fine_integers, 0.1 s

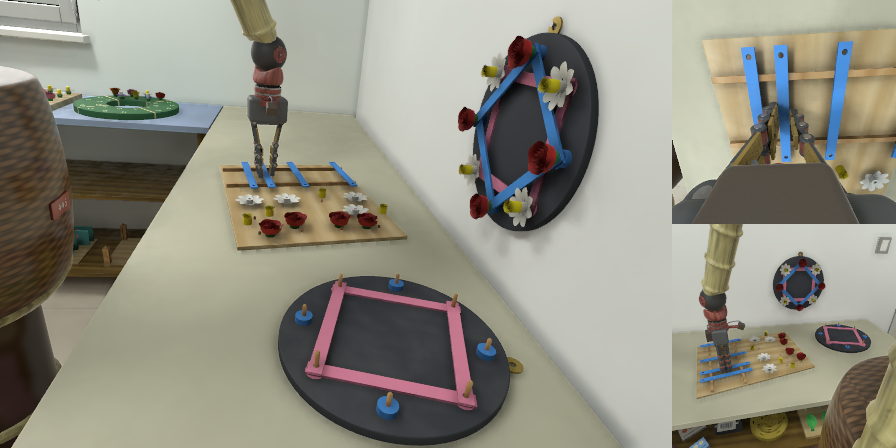R 524 389 817, 0 -1 -100, 99 15 0, 17. Base. Camera 513 -656 1161, 18 89 -42, 98 -15 10
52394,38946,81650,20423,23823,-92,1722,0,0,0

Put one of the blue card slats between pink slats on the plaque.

52381,38889,82140,20423,23822,-96,1229,-6,1,0
